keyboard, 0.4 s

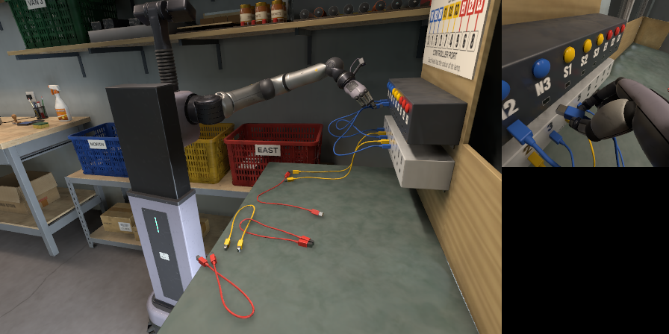R 412 223 1009, 64 77 -5, -11 2 -99, 2, tips 13 30 104, 14 51 105, 6 38 52, -8 36 47. Base. Camera 521, -3 39 92, 100 7 0

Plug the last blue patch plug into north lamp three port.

> d2 f1 x2 thumb -2 -14 8 index -3 13 7
